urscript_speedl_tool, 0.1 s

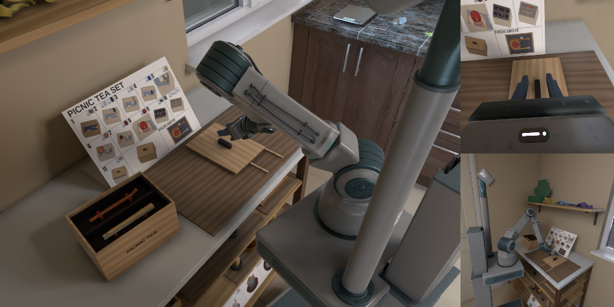R -42 795 980, -62 59 53, 63 -2 77, 37. Base. Camera 892, -2 68 73, 100 3 0

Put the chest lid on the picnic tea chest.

speedl(in_tool([-0.080, -0.011, 0.059, 0.00, 0.00, 0.00]), a=5)
rq_move(170)
set_base([0.000, 0.000, 0.00])
